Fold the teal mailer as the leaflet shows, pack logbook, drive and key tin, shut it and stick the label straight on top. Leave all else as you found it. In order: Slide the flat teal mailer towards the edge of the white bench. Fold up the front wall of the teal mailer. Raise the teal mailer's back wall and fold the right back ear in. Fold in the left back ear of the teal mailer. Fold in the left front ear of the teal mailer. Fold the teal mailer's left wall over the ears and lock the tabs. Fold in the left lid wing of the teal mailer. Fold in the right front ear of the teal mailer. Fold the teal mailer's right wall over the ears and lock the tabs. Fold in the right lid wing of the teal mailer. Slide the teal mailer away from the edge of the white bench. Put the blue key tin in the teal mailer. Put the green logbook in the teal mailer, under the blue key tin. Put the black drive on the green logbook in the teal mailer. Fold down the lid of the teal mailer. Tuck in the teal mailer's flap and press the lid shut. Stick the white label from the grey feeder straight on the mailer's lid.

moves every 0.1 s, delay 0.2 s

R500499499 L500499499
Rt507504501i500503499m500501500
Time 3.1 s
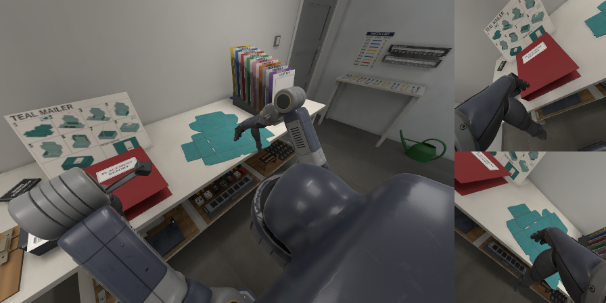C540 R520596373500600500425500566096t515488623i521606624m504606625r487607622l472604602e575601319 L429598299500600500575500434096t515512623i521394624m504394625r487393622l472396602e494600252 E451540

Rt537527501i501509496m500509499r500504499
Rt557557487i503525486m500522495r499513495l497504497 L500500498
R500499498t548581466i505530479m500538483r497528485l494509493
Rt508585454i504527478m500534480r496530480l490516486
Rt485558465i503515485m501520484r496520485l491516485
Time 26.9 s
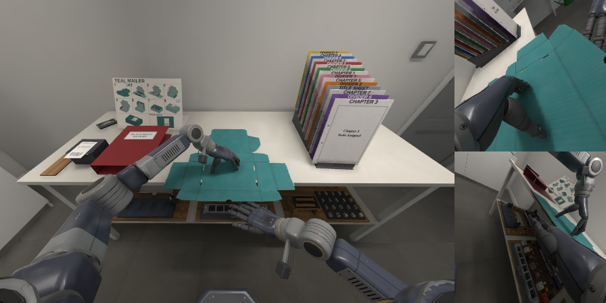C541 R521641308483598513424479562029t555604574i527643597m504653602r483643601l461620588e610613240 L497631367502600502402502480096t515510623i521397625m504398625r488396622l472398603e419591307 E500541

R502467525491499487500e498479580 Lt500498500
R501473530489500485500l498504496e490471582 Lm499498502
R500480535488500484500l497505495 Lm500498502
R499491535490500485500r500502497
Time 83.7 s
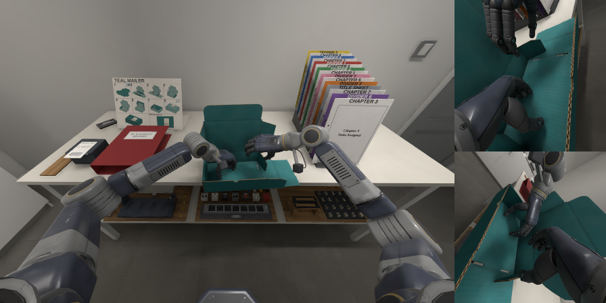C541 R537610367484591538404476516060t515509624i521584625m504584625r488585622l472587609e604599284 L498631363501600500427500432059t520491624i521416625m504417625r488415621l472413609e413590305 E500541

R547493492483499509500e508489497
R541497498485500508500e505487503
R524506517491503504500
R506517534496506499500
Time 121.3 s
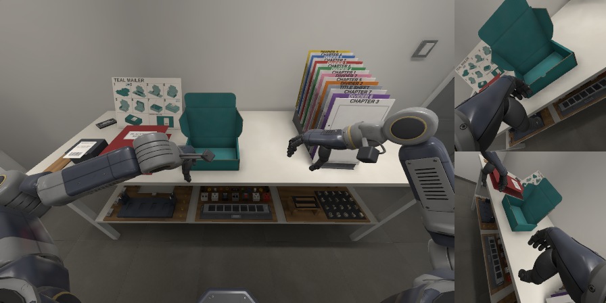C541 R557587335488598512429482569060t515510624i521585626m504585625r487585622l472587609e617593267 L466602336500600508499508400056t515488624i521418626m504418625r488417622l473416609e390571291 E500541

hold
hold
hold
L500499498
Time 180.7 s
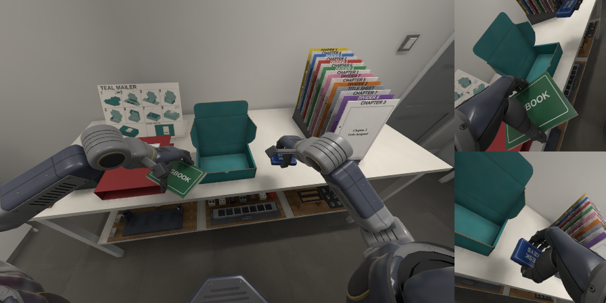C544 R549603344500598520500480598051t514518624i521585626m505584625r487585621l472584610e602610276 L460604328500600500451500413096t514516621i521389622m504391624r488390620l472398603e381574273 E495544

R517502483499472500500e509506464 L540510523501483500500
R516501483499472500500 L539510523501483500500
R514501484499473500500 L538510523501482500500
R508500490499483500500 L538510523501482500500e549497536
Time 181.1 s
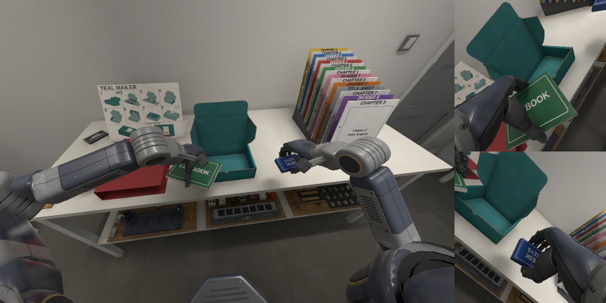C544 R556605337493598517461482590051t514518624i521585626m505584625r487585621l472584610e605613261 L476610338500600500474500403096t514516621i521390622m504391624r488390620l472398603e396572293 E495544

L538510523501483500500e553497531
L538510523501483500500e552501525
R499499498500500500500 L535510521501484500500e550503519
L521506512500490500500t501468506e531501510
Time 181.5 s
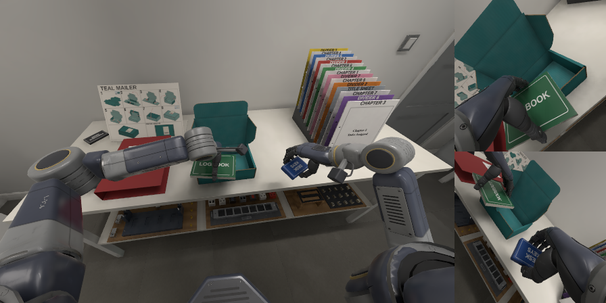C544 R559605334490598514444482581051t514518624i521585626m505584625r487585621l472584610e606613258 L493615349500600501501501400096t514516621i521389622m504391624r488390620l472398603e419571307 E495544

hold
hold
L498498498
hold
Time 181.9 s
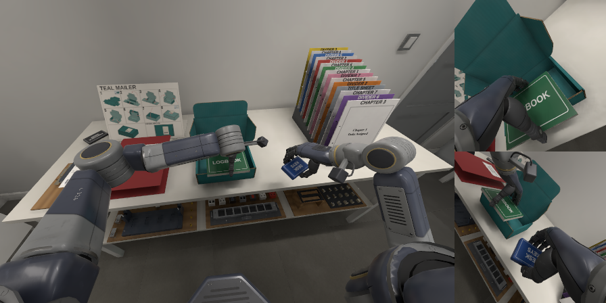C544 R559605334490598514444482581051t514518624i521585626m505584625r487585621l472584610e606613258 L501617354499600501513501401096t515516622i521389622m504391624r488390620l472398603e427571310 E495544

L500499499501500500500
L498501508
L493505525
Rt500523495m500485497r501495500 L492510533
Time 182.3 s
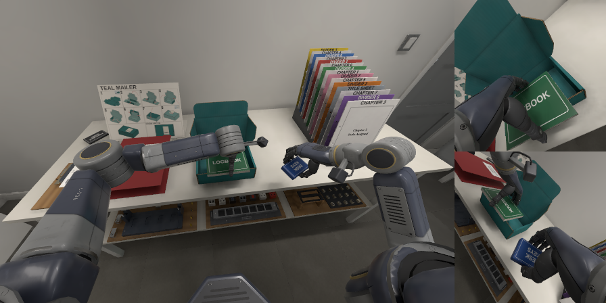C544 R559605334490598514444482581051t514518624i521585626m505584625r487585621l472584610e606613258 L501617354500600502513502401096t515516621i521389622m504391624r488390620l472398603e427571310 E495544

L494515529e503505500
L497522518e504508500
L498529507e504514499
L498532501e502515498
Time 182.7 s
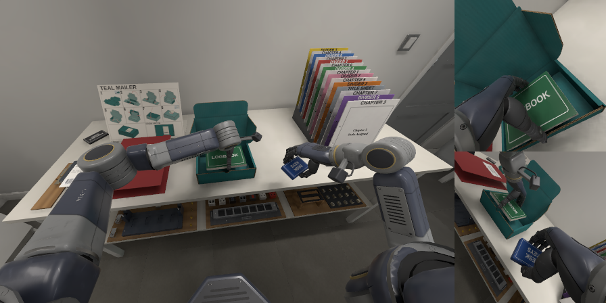C544 R559605334490598514444483581051t514518624i521585626m504584625r488585621l472584610e606613258 L499623367500600501513501401096t515516622i521389622m504391624r488390620l472398603e429574310 E495544

L498530499
L499525499
L500520499
L499513499t500484504i499508503m500506501r500502500
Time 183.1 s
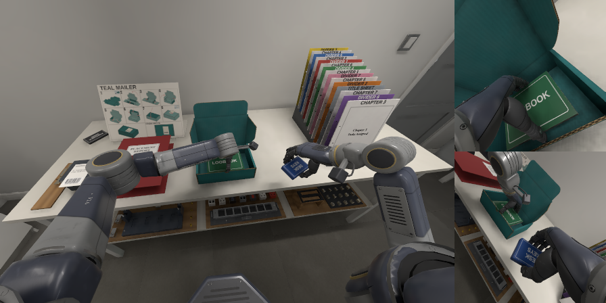C544 R559605334490598514444482581051t514518624i521585626m504584625r488584621l472584610e606613258 L498637368500600502513502401096t515516622i521389622m504391624r488390620l472398603e429581309 E495544

L499505498t499500500i500501500m500500501r500500501
Lt500501499i500499499m500499499r500498499l500498499
L499499499t500502498i500498498m500497498r500497498l500497498
Lt500505497i500496498m500496497r500496497l500496497
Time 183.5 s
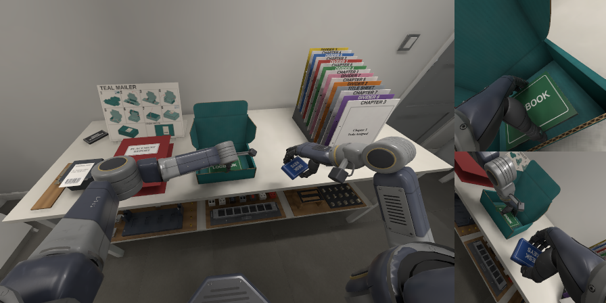C544 R559605334490598514444482581051t514518624i521585626m504584625r488584621l472584610e606613258 L498642368500600502513502401096t515518621i521388622m504389624r488389621l472398603e429583308 E495544

Lt500506496i500495497m500494496r500494496l500493495
Li500497498m500497498r500496497
Li500499499m500499499l499493495
Lt501502498i500501500l499495496
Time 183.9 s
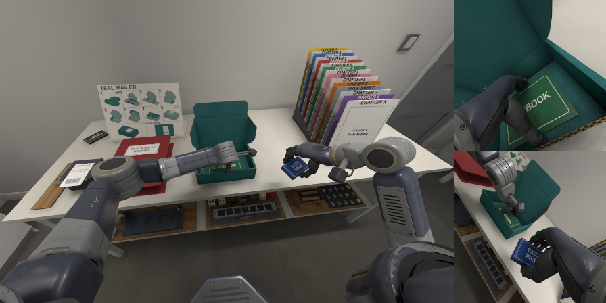C544 R559605334490598514444482581051t514518624i521585626m504584625r488584621l472584610e606613258 L498642368500600502513502401096t515522618i521384619m504384620r488384617l473393601e430583308 E495544

Lt499501499r500501500
hold
Lt501501499l500497497
Lt499500499
Lt502501499
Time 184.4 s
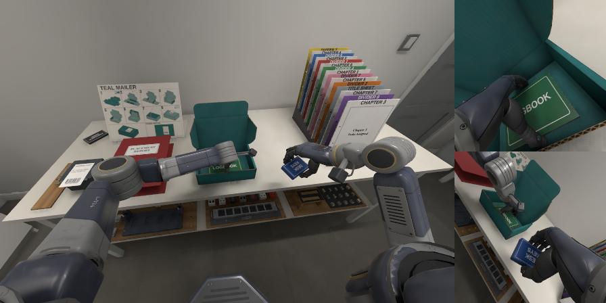C544 R559605334490598514444482581051t514518624i521585626m504584625r488584621l472584610e606613258 L498642368500600502513502401096t515522616i521385618m504384620r488384616l473390598e430583308 E495544

Lt501500500
Lt500500501
Lt500500501
L499487499t502500501
L499465498e498482504
L500450496t499500500e497473505
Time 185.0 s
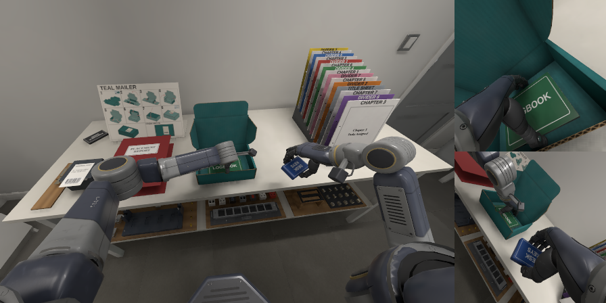C544 R559605334490598514444482581051t514518624i521585626m504584625r488584621l472584610e606613258 L498641368499600502513502401096t516522617i521385618m504384620r488384616l473390598e429582308 E495544

L500448493
L502458480t497500500
L504471463
R489501503499503499500 L494482458500502500500e483493496
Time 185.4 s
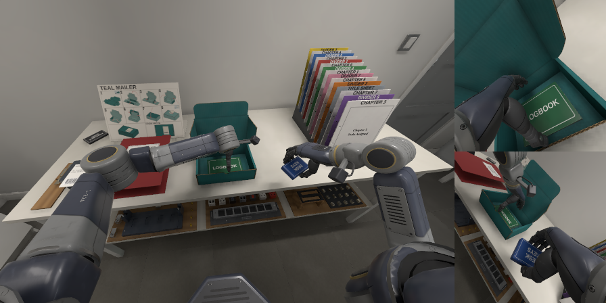C544 R559605334490598514444482581051t514518624i521585626m504584625r488584621l472584610e606613258 L499621366500600502513502401096t516522618i521385618m504384620r488384616l473390598e428572310 E495544

R471505511497508499500 L474488465501506500500e465495489
R458507517496511498500 L457493473502509499500t501500500e448500479
R454507519496512498500 L449494478502510499500e441504470
R454506519497513498500 L448494479502511500500e442503463
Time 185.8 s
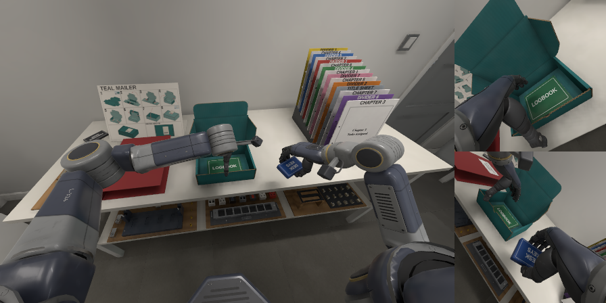C544 R551607338492599512450486586051t514518624i521585626m504584625r488584621l472584610e604610268 L492613350500600504507504400096t514521618i521385618m504384620r488384616l473390598e413570305 E495544

R456507518497513498500 L449493478503511500500e444503455
R457507517496512499500 L450493478503511499500e446504446
R457506518496512499500 L450493478502511499500e450505438
R456507518496513498500 L449493479503511500500e458505432
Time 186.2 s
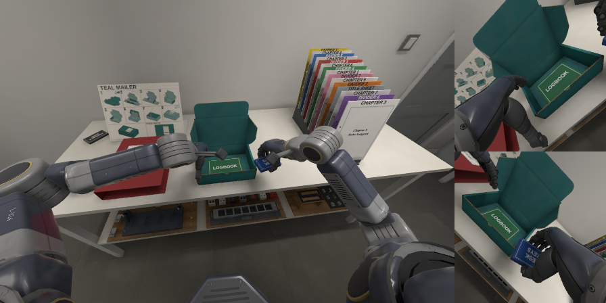C544 R532610346497600507467493594051t514518624i521585626m504584625r488584621l472584610e597605288 L470611341502600508491508401096t515521618i521385618m504384620r488384616l473390598e389572285 E495544

R456507518496513498500 L449493479503510500500e467507428
R466505514498509499500t498523494 L449494479503510500500e476508424
R484502506499504500500 L449493479503511500500e486507425
L450492478503511500500e494508427
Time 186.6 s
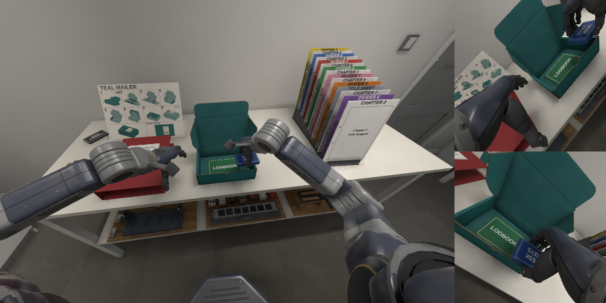C544 R513613354500600500485500599051t514518624i521585626m504584625r488584621l472584610e582599305 L449608332504599512475513404096t515521618i521385618m504384620r488384616l473390598e374575253 E495544

L450493479503511500500
R502499499501500500500 L461494484502508500500
R501499499 L482497492501504500500
hold
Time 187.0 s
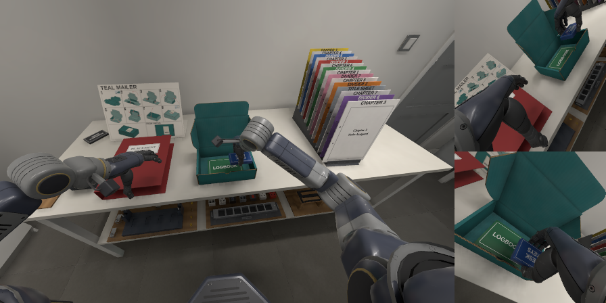C544 R511614355500600500487500599051t513518624i521585626m504584625r488585621l472584610e581599306 L427605324507598516460518410096t515521618i521385618m504384620r488384616l473390598e374579226 E495544

hold
L501500499
hold
hold
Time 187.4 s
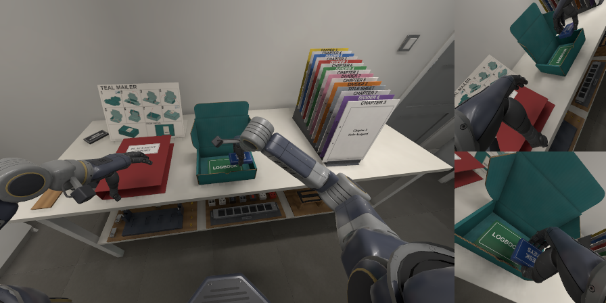C544 R511614355500600500487500599051t513518624i521585626m504584625r488585621l472584610e581599305 L424605323508598516458518411096t515521618i521385618m504384620r488384616l473390598e374580225 E495544

R501499499
hold
hold
R498508513
R495517527500501500500
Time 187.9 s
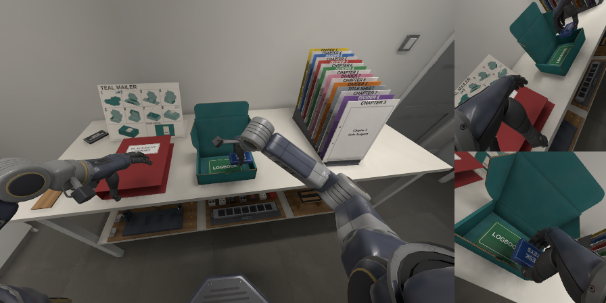C544 R511614355500600500487500599051t513518624i521585626m504584625r488585621l472584610e581599305 L424605323507598516458518411096t515521618i521385618m504384620r488384616l473390598e374580225 E495544

R495519530
R497517527e494499503
R499522516e498503499 L501499499
R500528505
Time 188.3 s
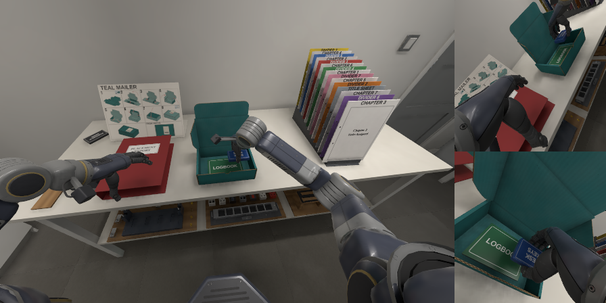C544 R509621367500600499488501599051t513518624i521585626m504584625r488585621l472584610e578599307 L424605323507598516458518411096t515521618i521385618m504384620r488384616l473390598e374580225 E495544

R501528499
R501524499
R501520499
R501516499t500518496i500498500m501489498r500497500
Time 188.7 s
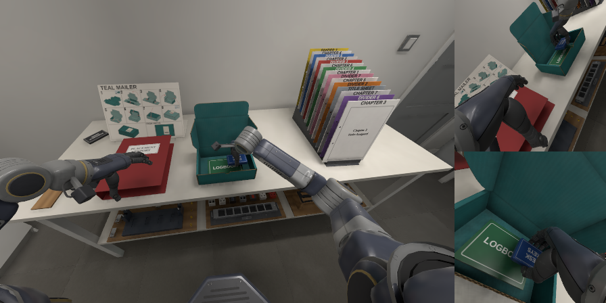C544 R509633369500600500488500599051t513518624i521585626m504584625r488585621l472584610e577604304 L424605323507598516458518411096t515521618i521385618m504384620r488384616l473390598e374580225 E495544

R500508499t500506499i500499500m500496499r500499500
R500502499t500499500i500501500m500501500r500501500l500501500
Rt500498500i500502500m500502500r500502500l500502500
Rt500497500i500504500m500503500r500504500
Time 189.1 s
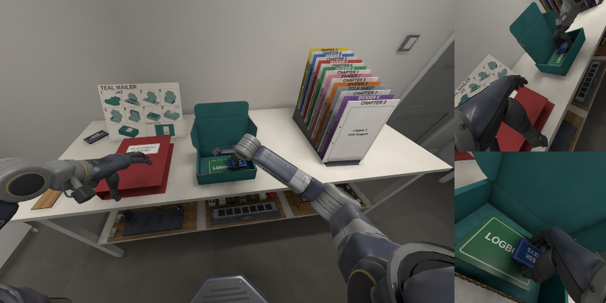C544 R509638369500600500488500599053t514517624i521585626m504585624r488585621l472585610e577607302 L424605323507598516458518411096t515521618i521385618m504384620r488384616l473390598e374580225 E495544

Rt500497500i500505500m500504500r500504500l501502500
Rt500490500i500506499m500505500r500503500
Rt501491500m500501500r500500501
Ri500501500m500499501r500499500l500502499
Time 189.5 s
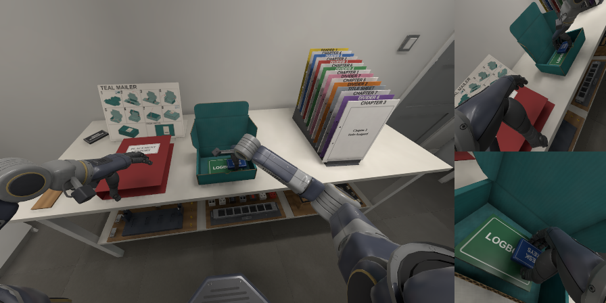C544 R509638369500600500488500599064t514512624i521591626m504589625r488590621l473588610e577607302 L424605323507598516458518411096t515521618i521385618m504384620r488384616l473390598e374580225 E495544

Ri500498500l499503499
Ri500495500l500502500
Rl500499501
Ri500498500l500500501
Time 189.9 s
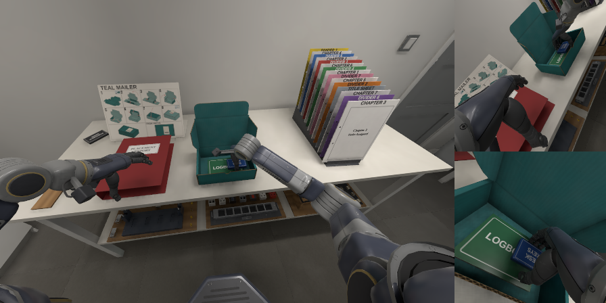C544 R509638369500600500488500599069t514506624i521590626m504589625r488589621l472590609e577606302 L424605323507598516458518411096t515521618i521385618m504384620r488384616l473390598e374580225 E495544

Rl500501500
hold
hold
R501477499
R502455497e501479514
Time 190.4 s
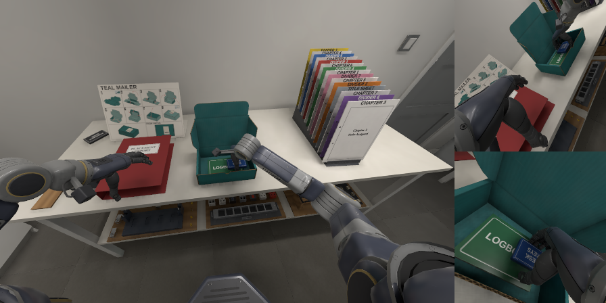C544 R509638369500600500488500599068t514506624i521588626m504588625r488589621l472591609e577606302 L424605323507598516458518411096t515521618i521385618m504384620r488384616l473390598e374580225 E495544

R502452488e503479512
R504461478t501496501i500504500m500503500r500504500l500503499e505486506
R507470467t501488501i500512500m500512500r500512500l500509496e508494500
R511474461l500509496e511498497
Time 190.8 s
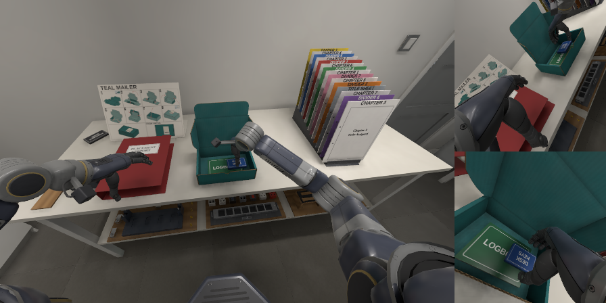C544 R509621365500600500488500599068t514505624i521588626m504589626r488589621l473591609e579599306 L424605323507598516458518411096t515521618i521385618m504384620r488384616l473390598e374580225 E495544

R519469470500498500500r500507500e515493497
R527461485499496500500e517485499
R531457497499496500500e516479501
R531456504499496500500e515477502
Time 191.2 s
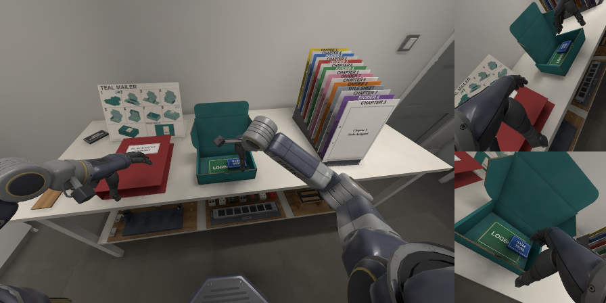C544 R515608352500600501486499599092t515494625i521600626m504600626r487601622l473600605e585596305 L424605323507598516458518411096t515521618i521385618m504384620r488384616l473390598e374580226 E495544

R529456509500496500500e513475503
R528457513500496500500e516468502
R527458517500497500500e517462501
R527458520500497500500e512464501
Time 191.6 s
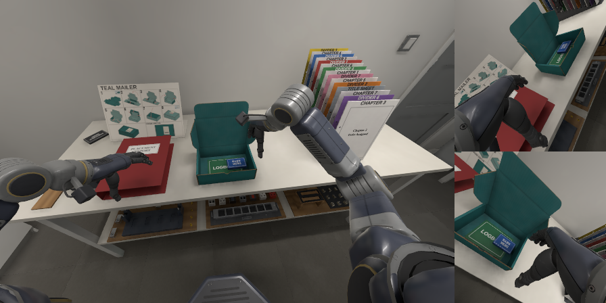C544 R528589355500600500480500598092t515493625i521600626m504600626r487601622l472600605e592584306 L424605323507598516458518411096t515521618i521385618m504384620r488384616l473390598e374580225 E495544

R525459524500496500500
R523461528500497500500
R521464532500497500500
R518468532501497500500
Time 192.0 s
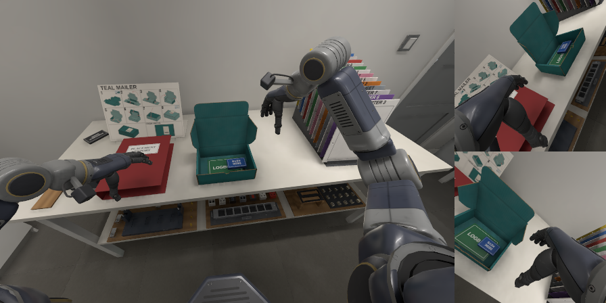C544 R539571365500600500474500597092t515494625i521600626m504600626r487601622l472600604e594569307 L424605323507598516458518411096t515521618i521385618m504384620r488384616l473390598e374580226 E495544

R511481519
R504494505
R501499500
hold
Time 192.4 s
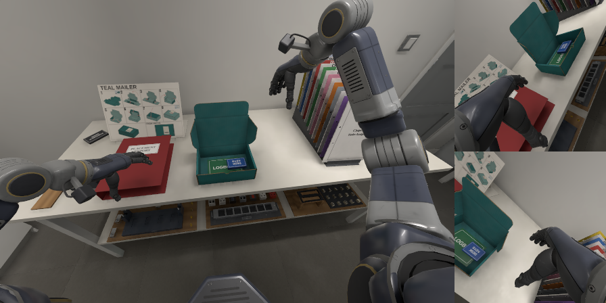C544 R546560375500600500471500596092t515494625i521600626m504600626r487601622l472600604e592562309 L424605323507598516458518411096t515521618i521385618m504384620r488384616l473390598e374580225 E495544

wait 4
R500500499
hold
hold
hold
B501501501
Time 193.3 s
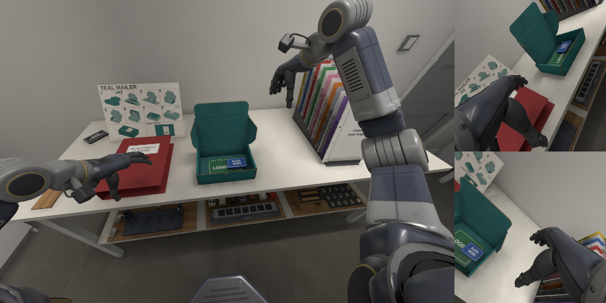C544 R545560376500600500471500596092t515494625i521600626m504600626r487601622l472600604e591562309 L424605323507598516458518411096t515521618i521385618m504384620r488384616l473390598e374580225 E495544

B503506504
R500500499 B507513508
B510519512
B514526515
B517532519
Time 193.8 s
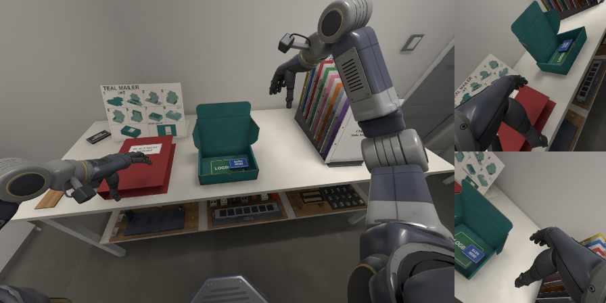C544 R545560376499600500471500596092t515494625i521600626m504600626r487601622l472600604e588562311 L424604323507598516458518411096t515521618i521385618m504384620r488384616l473390598e371580226 E495544

B520538523
B522542526
B524547529
B526551532
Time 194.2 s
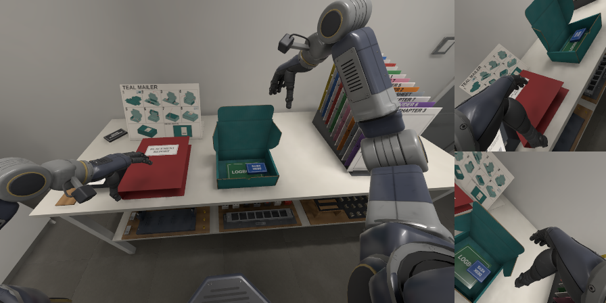C544 R545560376500600500471500596092t515494625i521600626m504600626r487601622l472600604e587562312 L424605323507598516458518411096t515521618i521385618m504384620r488384616l473390598e371580225 E495544

B528555534
B530558535
B531561537
B532562538
